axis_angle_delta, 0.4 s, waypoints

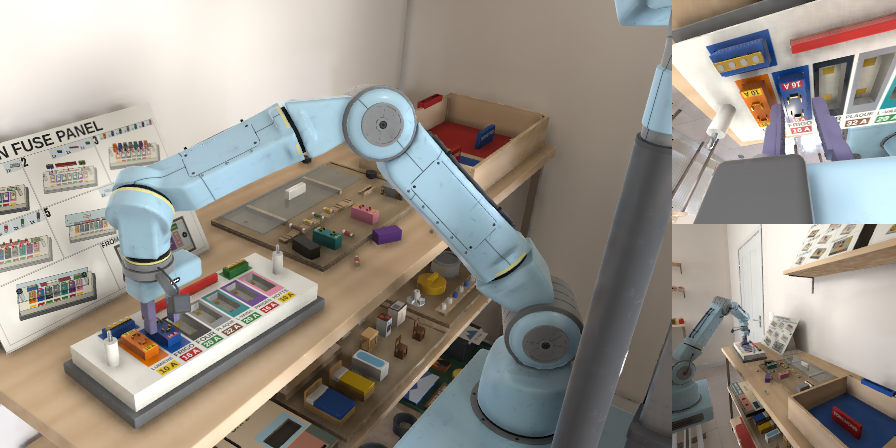R 500 381 79, 0 0 -100, -6 -100 0, 29. Base. Camera -158 892 677, 50 -73 -47, -81 -59 5

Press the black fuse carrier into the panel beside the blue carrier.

position: 0.4 -4.3 5.3; rotation: 0.08 0.47 -0.88 11.1; gripper: 6.3
base: 0.0 0.0 0.0
